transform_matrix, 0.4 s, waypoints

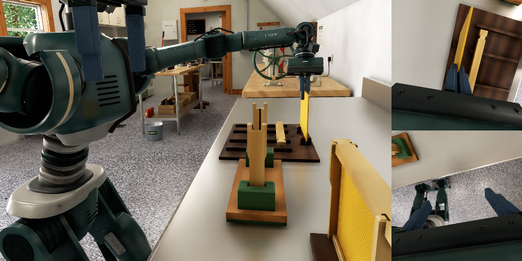R 298 -353 1206, -1 0 -100, -1 -100 0, 110. L 592 378 1054, 0 -35 -94, -100 0 0, 2. Base. Camera 478 -732 1224, -22 94 -25, 98 21 -4
right matrix: 1.000 -0.009 -0.008 0.298 -0.009 -1.000 0.005 -0.353 -0.008 -0.005 -1.000 1.206; gripper: 0.110
left matrix: 0.001 -1.000 0.005 0.592 -0.938 -0.002 -0.348 0.378 0.348 -0.004 -0.938 1.054; gripper: 0.002
base: 0.000 0.000 0.000

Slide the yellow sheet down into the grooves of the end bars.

left matrix: 0.001 -1.000 0.008 0.551 -0.942 -0.003 -0.337 0.261 0.337 -0.007 -0.942 1.159; gripper: 0.000
